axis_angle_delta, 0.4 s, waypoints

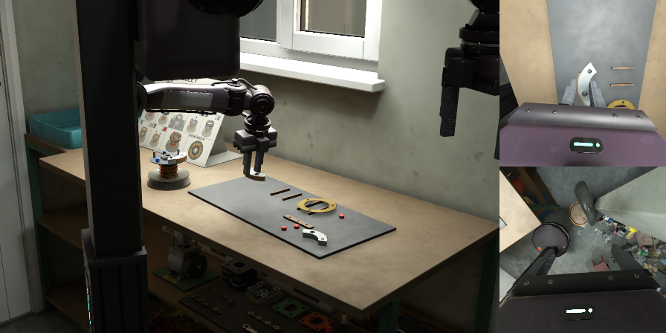R 343 -496 1227, 0 0 -100, 0 -100 0, 110. L 314 359 912, -3 21 -98, 97 23 2, 24. Base. Camera -236 -1201 1466, 31 90 -31, 94 -33 0

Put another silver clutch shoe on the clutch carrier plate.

right position: 0.1 0.1 0.0; rotation: -0.79 -0.61 0.02 0.1
left position: -3.3 14.5 7.3; rotation: 0.95 0.06 -0.32 5.7; gripper: 0.1
base: 0.0 0.0 0.0
